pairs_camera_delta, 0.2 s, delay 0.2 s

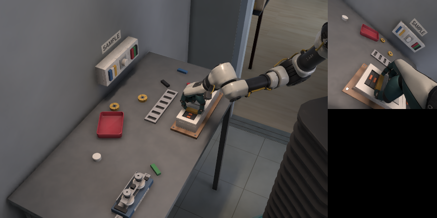R 110 -1 1420, 0 73 69, -89 -30 33, 30, tips 15 14 124, 15 74 125, 6 45 62, -10 43 56, -22 42 51. Base. Camera 1042, 0 -73 -68

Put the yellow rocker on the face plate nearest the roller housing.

position x=+0 y=+0 z=+0 rotation rx=-0.1 ry=+0.0 rz=+0.0 grip=-3 thumb thumb_x=-1 thumb_y=+0 thumb_z=+0 index index_x=+0 index_y=-1 index_z=+0 middle middle_x=+0 middle_y=-1 middle_z=+1 ring ring_x=+0 ring_y=+0 ring_z=+0 little little_x=+1 little_y=+0 little_z=+1 | base forward=+0 left=+0 turn_left=+0.0
